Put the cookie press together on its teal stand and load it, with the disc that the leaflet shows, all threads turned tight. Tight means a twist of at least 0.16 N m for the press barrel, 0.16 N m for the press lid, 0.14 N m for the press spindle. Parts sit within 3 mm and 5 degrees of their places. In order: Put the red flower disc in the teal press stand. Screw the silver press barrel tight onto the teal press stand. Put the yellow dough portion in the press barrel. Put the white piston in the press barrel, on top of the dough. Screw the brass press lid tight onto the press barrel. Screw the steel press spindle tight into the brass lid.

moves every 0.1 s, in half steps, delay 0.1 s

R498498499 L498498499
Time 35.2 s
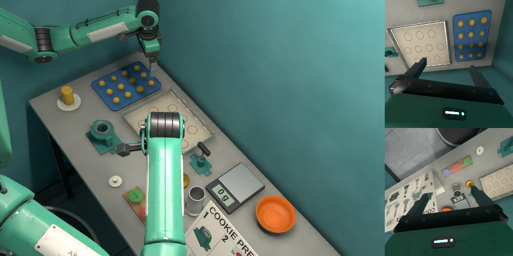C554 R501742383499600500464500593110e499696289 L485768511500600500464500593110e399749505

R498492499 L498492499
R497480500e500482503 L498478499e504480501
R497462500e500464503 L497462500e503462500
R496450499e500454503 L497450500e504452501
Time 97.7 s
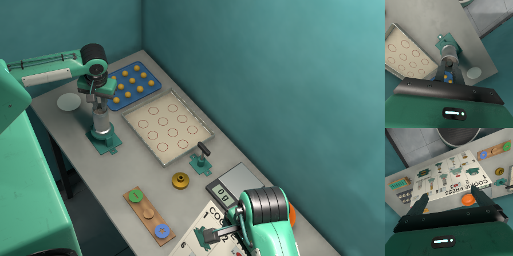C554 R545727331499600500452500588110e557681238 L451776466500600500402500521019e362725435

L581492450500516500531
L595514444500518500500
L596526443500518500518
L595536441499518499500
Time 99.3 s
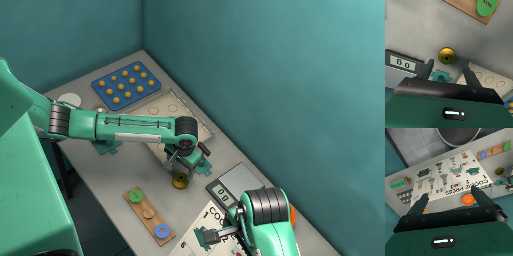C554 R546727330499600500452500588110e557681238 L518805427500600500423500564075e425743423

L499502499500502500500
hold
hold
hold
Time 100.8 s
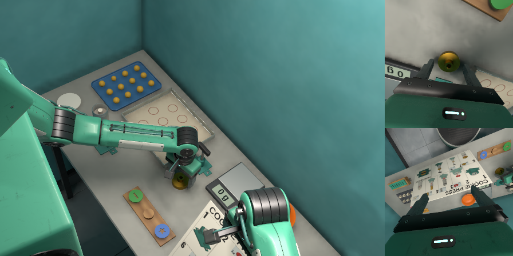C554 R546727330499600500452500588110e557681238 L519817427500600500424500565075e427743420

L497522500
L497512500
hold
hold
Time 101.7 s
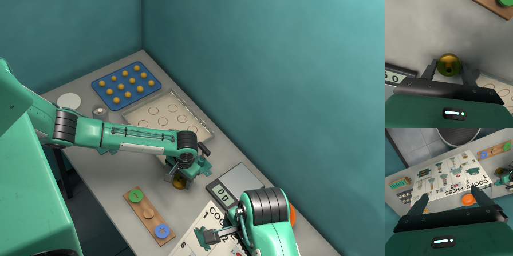C554 R546727330499600500452500588110e557681238 L519821427500600500424500565059e429743419

L497488500500496500490
L496470502500488500490
L489444506500468500500
L471420516500442500500
L452408526500422500500e450510500
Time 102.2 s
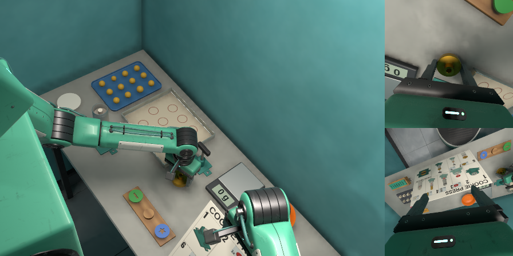C554 R546727330499600500452500588110e557681238 L519815427500600500417500556060e426744419

L436414535500412500500
L426424543500412500500
L420432546500412503500
L416438547500412503500
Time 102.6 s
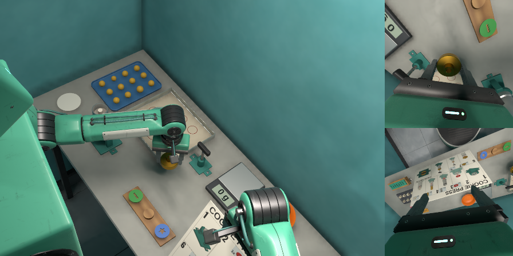C554 R545727330499600500452500588110e557681238 L507797434501600500400501499060e414747417

L413442550501410501500
L409446551501412501500
L408450550500412500500e464508465
L406452551500410500500e472506465
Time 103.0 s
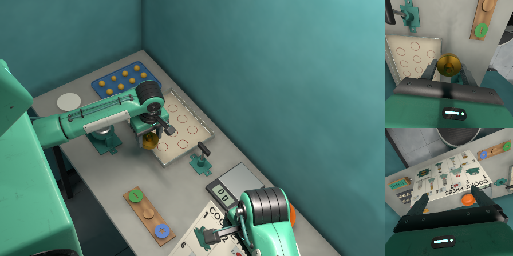C554 R546727331499600500452500588110e557681238 L489785444501600500420501440060e403749410

L408454553499410501500e484508465
L408458553500412503500e494508466
L406460551500412503500e501508467
L409462549501416501500e480498495
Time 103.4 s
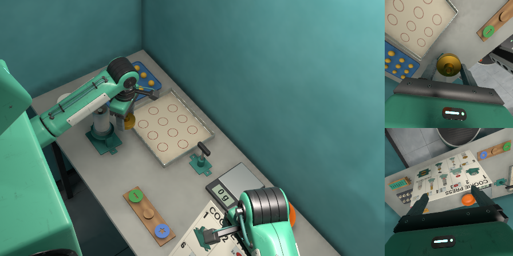C554 R545727331499600500452500588110e557681238 L470775455501600500473500404060e398751403

L416466547501422501500e444486532
L432474540500438500500e436480547
L451484528500458500500e454484533
L473490513500476500500e478490517
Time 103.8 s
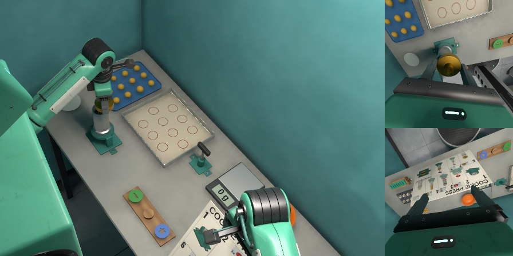C554 R545727331499600500452500588110e557681238 L453769465500600500528500404060e389749406

hold
hold
hold
hold
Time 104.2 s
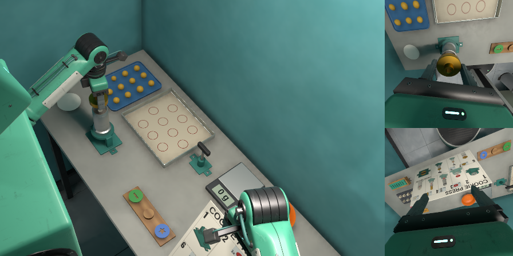C554 R546727331499600500452500588110e557681238 L450768467500600500538500408060e386748407

L497498500
hold
hold
hold
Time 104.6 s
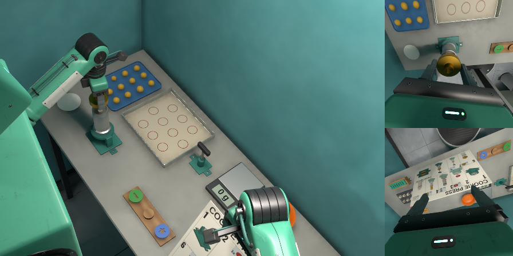C554 R545727331499600500452500588110e557681238 L449768467500600500538500408060e386748407

L499510499500490500500
L497524500500480500500
L497534500500474500500
L497536500500474500500e528514468
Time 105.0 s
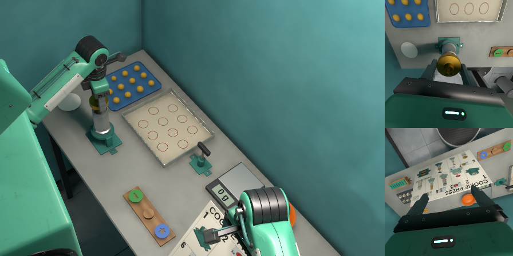C554 R545727331499600500452500588110e557681238 L449771467500600500547500411060e387749405

L499528499500480500500e530512468
L499520499e526510475
L499512499e521506481
L497512497e518506484
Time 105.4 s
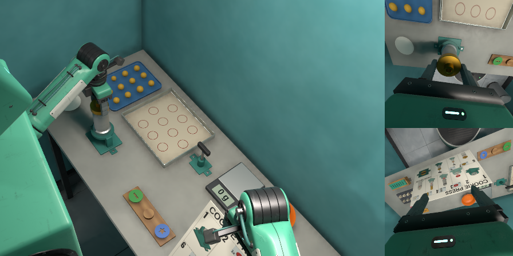C554 R546727331499600500452500588110e557681238 L450777467500600500556500417060e392751399

hold
hold
R497498500
hold
L496502502500506500500
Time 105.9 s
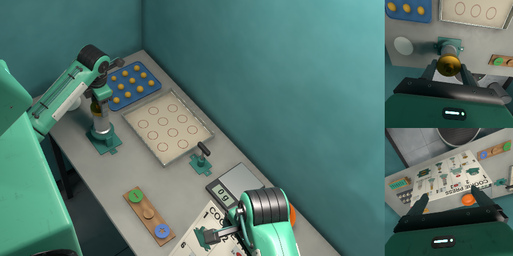C554 R546727330499600500452500588110e557681238 L450778467500600500556500417059e394752397

L496502502500544500500
L496502502500584500500
L494502500500606500500e425470564
L494502500500610500500
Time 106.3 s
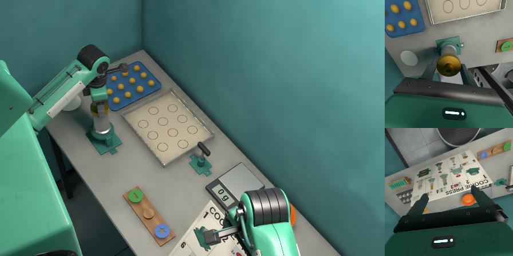C554 R546727330499600500452500588110e557681238 L450778467500600500520500402060e388750401

L494502500500610500500
L496502499501608501500e438454573
L496502499501610501500
L496502499500610500500
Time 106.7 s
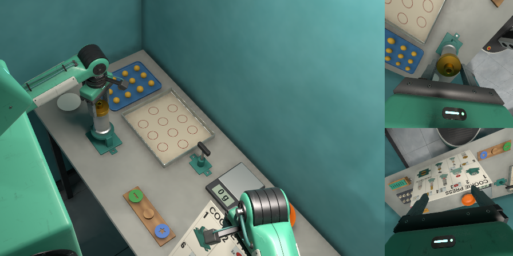C554 R546727330499600500452500588110e557681238 L450778467500600500444500417060e374742415

L496502499500610500500
L496502499500610500500
L496502499500610500500
L496502499500610500500
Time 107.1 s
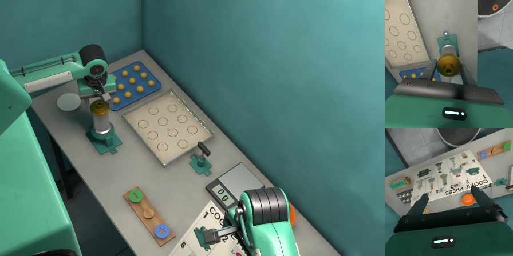C554 R545727331499600500452500588110e557681238 L450778467501600500402500482060e364731429

L496502499500610500500
L496502499500612500500
L496502499500610500500
L496502499500608500500
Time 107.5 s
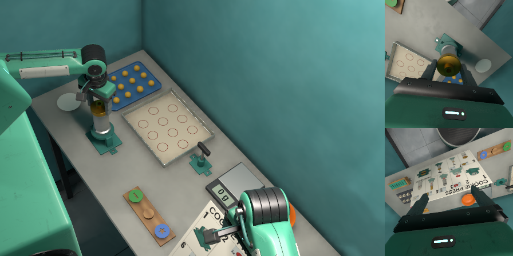C554 R545727331499600500452500588110e557681238 L450779467500600500418500557060e359718442

L496502499500610500500
L496502499500610500500
L496502499500610500500
L496502499500610500500
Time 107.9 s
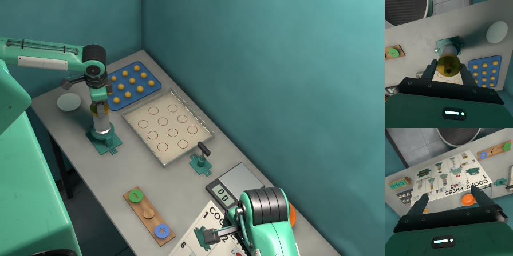C554 R545727331499600500452500588110e557681238 L450779467500600500484500599060e359705453

L496502499500610500500
L496502499500610500500
L496502499500610500500
L496502499500610500500
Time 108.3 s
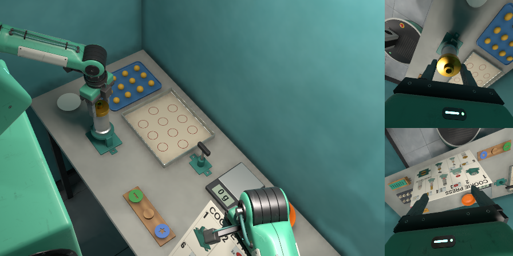C554 R545727331499600500452500588110e557681238 L450779467500600500559500581059e361696460

L496502499500610500500
L496502499500610500500
L496502499501610499500
L496502499501610499500
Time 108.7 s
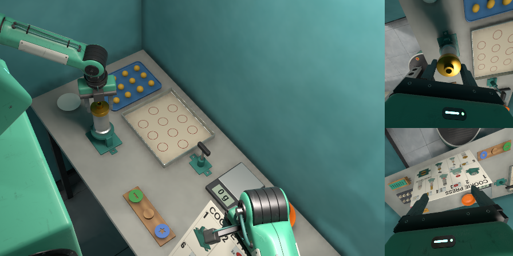C554 R545727331499600500452500588110e557681238 L450779467500600500599500514059e363689464

L497502497500610500500
L497502497500608500500
L496502499499610499500e504494504
L496502499499610499500
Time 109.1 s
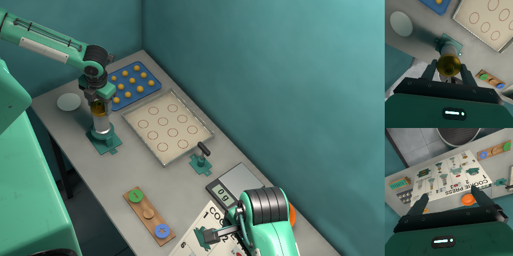C554 R545727331499600500452500588110e557681238 L450779467500600500580500440059e365686466

L496502499500610500500
L496502499500602500500
L496502499499566499500
hold
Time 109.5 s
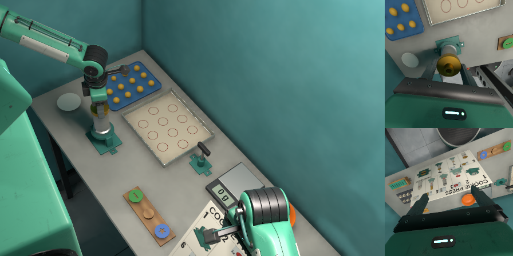C554 R545727331499600500452500588110e557681238 L450779467500600500518500402059e366684468

hold
hold
L499498499500500500500
hold
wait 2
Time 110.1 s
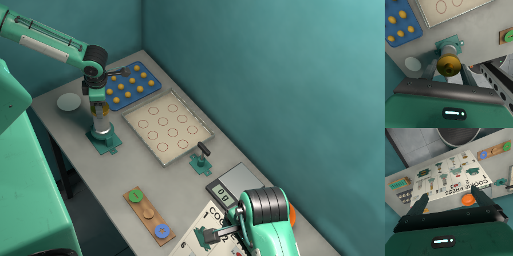C554 R545727331499600500452500588110e557681238 L450779467500600500513500401059e366683468

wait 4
L499498499500500500512
hold
hold
hold
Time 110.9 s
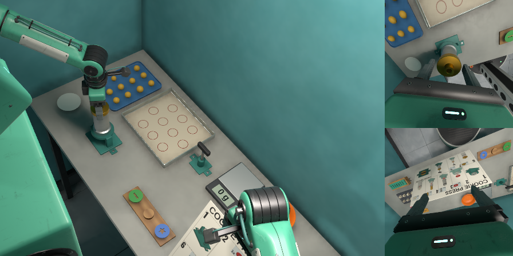C554 R545727331499600500452500588110e557681238 L450779467500600500513500401071e366683468

L498498496500490500500
L498500496500448500500
L497502497500406500500
L497500497500386500500
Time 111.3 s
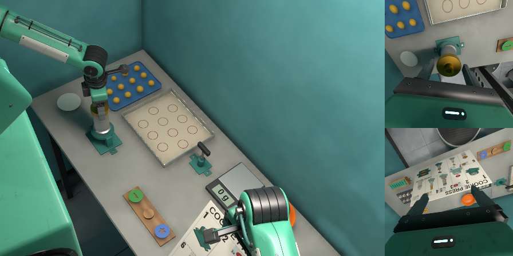C554 R545727331499600500452500588110e557681238 L450779467500600500538500407071e366683468

L499498499500384500500
L499498499500384500500
L499498499499384501500
L500498497499384501500e494528486
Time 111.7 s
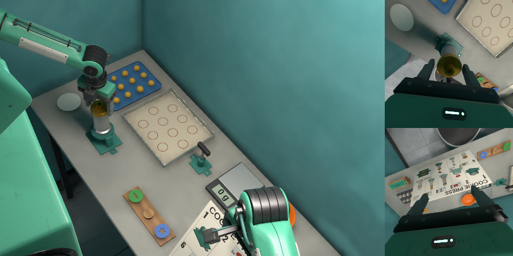C554 R545727331499600500452500588110e557681238 L449779467500600500595500467071e364686466

L500500497501384501500
L500498497501384501500
L500496497501384501500
L499498499500382500500e491536478
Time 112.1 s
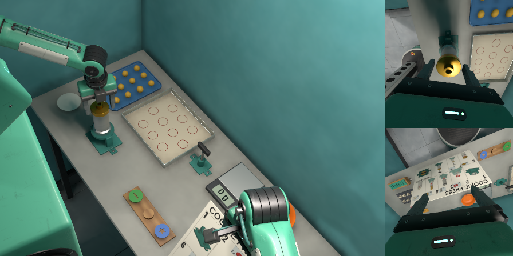C554 R545727331499600500452500588110e557681238 L450779467500600500592500540071e363691463

L499498499500384500500
L497500497500382500500
L500498497501384501500
L500498497500384503500
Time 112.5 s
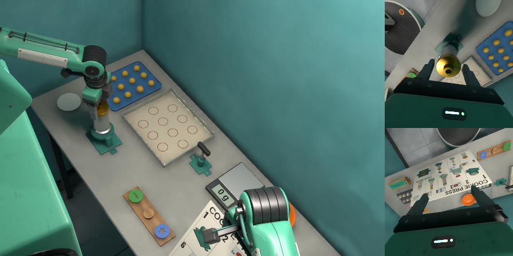C554 R545727331499600500452500588110e557681238 L450780467501600500519500598071e360698458

L500498497500382500500e498556459
L499498499500382500500
L497498497501382501500
L499498499501384501500
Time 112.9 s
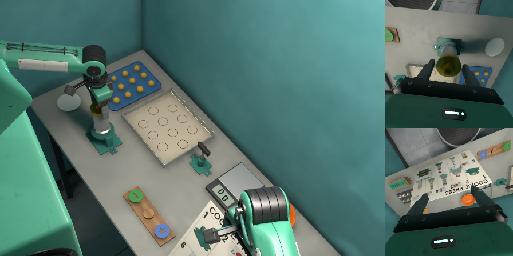C554 R545727331499600500452500588110e557681238 L450779467500600499438501579071e359708450

L500500497500384500500
L500498497500382500500
L499498499501394501460
L499498499501436501460
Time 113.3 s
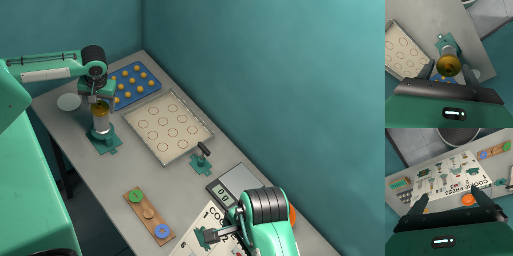C554 R545727331499600500452500588110e557681238 L450779467500600499400500505069e360721439

L499498499500478500460
L499498499500498500490
L499500499500500500490
L499500499500500500490
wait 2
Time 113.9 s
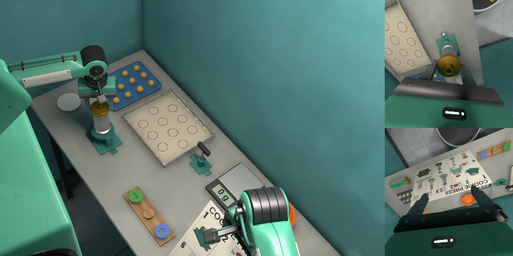C554 R545727331499600500452500588110e557681238 L450779467500600500401500487059e362726434

hold
L499500499500544500500
L499500499501588499500
L499500499501608499500
L499500499500610500500
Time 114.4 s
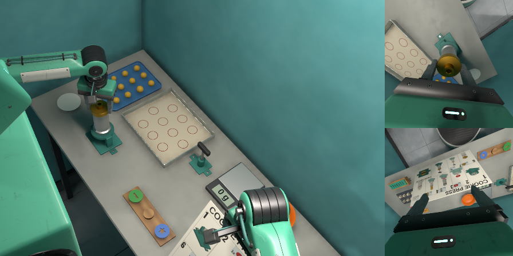C554 R545727331499600500452500588110e557681238 L450779467500600500404500527059e360721439

L499500499500608500500
L499500499500608500500
L499500499500608500500
L499500499499608499500e505458535
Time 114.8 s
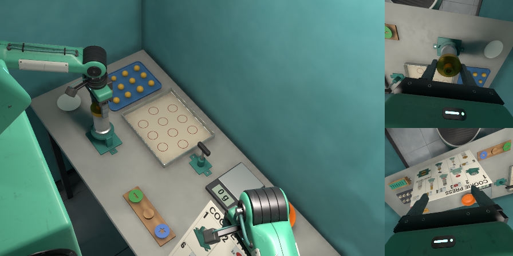C554 R545727331499600500452500588110e557681238 L450780467500600500451500587059e359708450

L499500499499608499500
L499500499499608499500
L499500499499608499500
L499500499499608499500
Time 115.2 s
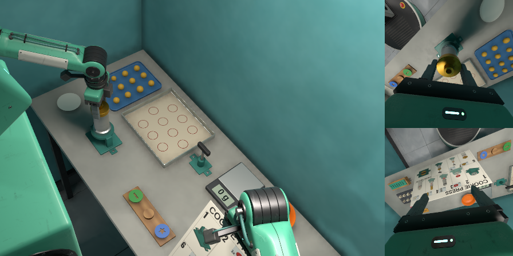C554 R545727331499600500452500588110e557681238 L450780467500600500528500596059e360699458

L499500499500606500500
L499500499500606500500
L499500499500606500500
L499500499500608500500
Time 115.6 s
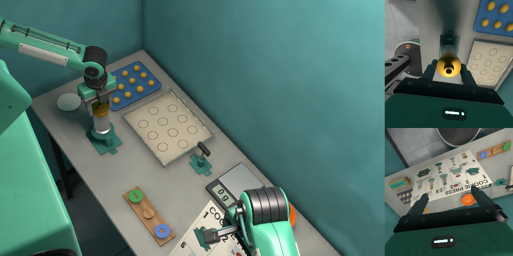C554 R545727331499600500452500588110e557681238 L450780467500600500582500557059e362692463

L499500499500608500500
L499500499500608500500
L499500499500608500500
L499500499500606500500
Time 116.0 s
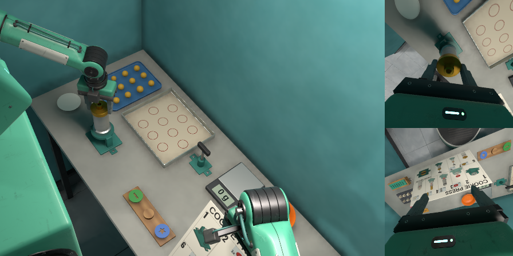C554 R545727331499600500452500588110e557681238 L450780467500600500596500472059e364687466

L499500499500608500500
L499500499500608500500e506498503
L499500499500608500500
L499500499500602500500
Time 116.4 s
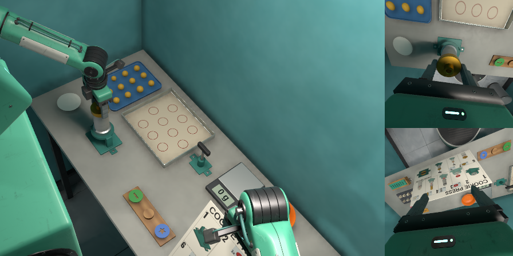C554 R545727331499600500452500588110e557681238 L450780467500600500548500412059e366684467

L499500499500564500500
L499500499500524500500
hold
hold
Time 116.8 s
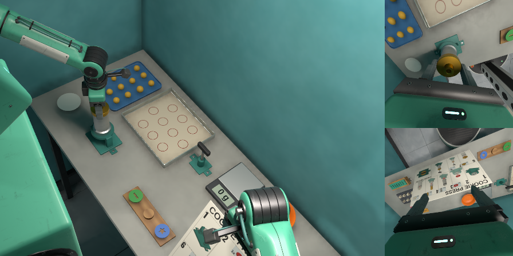C554 R545727331499600500452500588110e557681238 L450780467500600500511500401059e366683468

L499500499500500500513
hold
hold
hold
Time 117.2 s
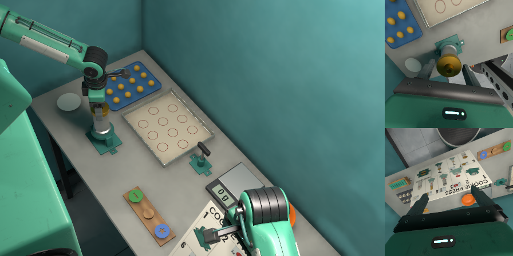C554 R545727331499600500452500588110e557681238 L450780467500600500511500401072e366683468

L500496497500492500500
L500496497500452500500
L500498497500408500500
L499498499500386500500
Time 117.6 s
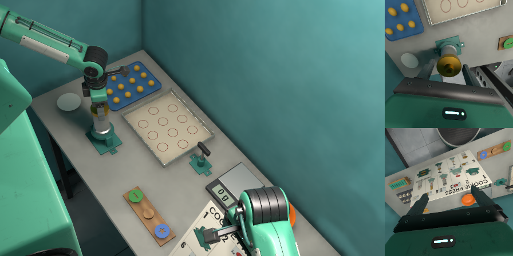C554 R545727331499600500452500588110e557681238 L450780467500600500524500403072e366684468

L499498499500384500500
L497498497500384500500
L497498497501382501500e493524487
L499498499501384501500
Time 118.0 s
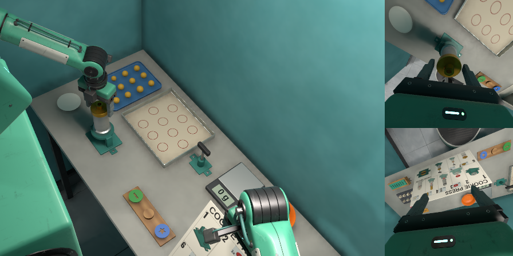C554 R545727331499600500452500588110e557681238 L450780467500600500593500464072e365686466

L500498497500384500500
L499498499500384500500
L500498497500382500500e493532482
L500498497501384501500
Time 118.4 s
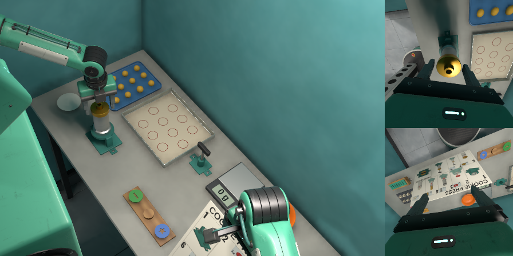C554 R545727331499600500452500588110e557681238 L450780467500600500589500547072e363690464

L497498497501384501500
L497498497500382500500
L500498497500382500500e492546468
L500498497500382500500
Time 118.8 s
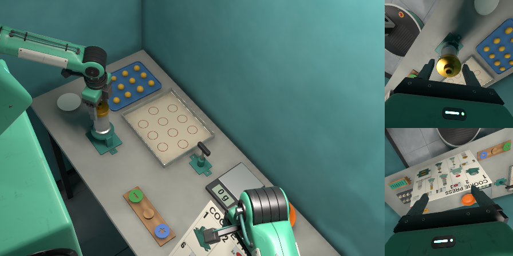C554 R545727331499600500452500588110e557681238 L450780467500600500533500594072e361697459

L499500499500384500500
L499500499500384500500
L499498499501382501500
L499498499501382501500
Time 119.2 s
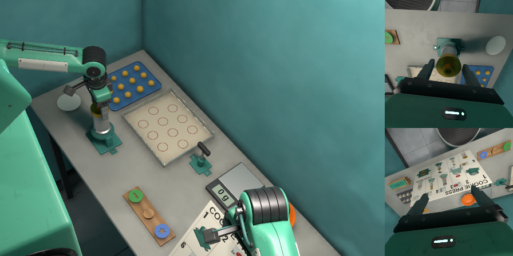C554 R545727331499600500452500588110e557681238 L450780467500600500441500581072e359707451

L500498497500382500500e510570443
L498498496500382500500
L499498499500392500460
L499498499500432500460
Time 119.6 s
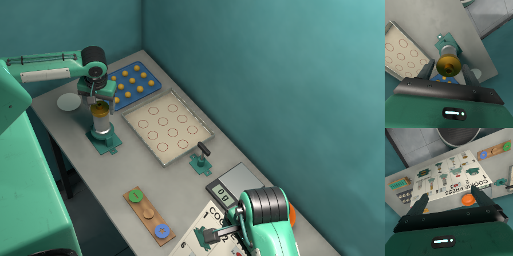C554 R545727331499600500452500588110e557681238 L450780467500600500400500509072e360721439

L499500499501474501460
L499498499501496501490
L499498499500500500490
L499498499500500500490
hold
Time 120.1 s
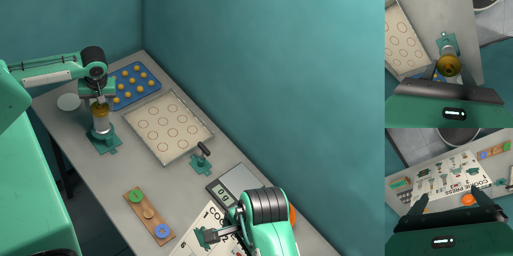C554 R545727331499600500452500588110e557681238 L450780467500600500401500487059e362726435

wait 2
L499498499500544500500
L499500499500588500500
L499500499500608500500
L499500499500608500500
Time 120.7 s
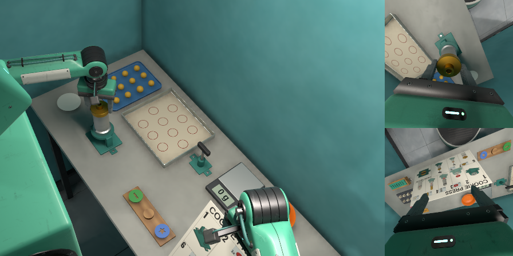C554 R545727331499600500452500588110e557681238 L450780467500600500402500518059e360721440

L499500499500606500500
L499500499500608500500
L499500499500606500500
L499500499500606500500
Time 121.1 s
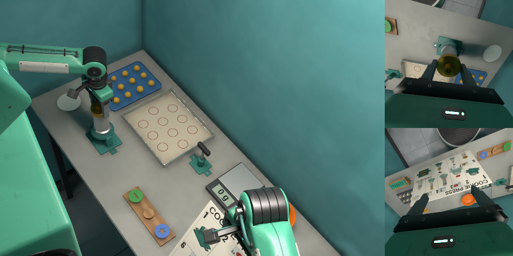C554 R545727331499600500452500588110e557681238 L450780467500600500444500583059e359708451

L499500499500608500500
L499500499500608500500
L499500499500606500500
L499500499500608500500
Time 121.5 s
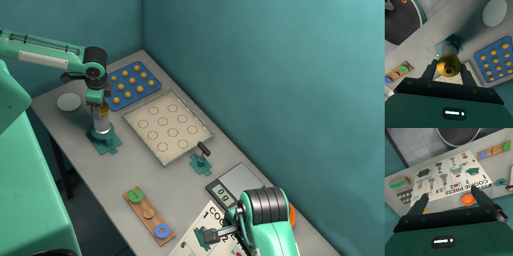C554 R545727331499600500452500588110e557681238 L450780467500600500518500598059e361698458

L499500499500608500500
L499500499500608500500e509482514
L499500499500608500500
L499500499500608500500
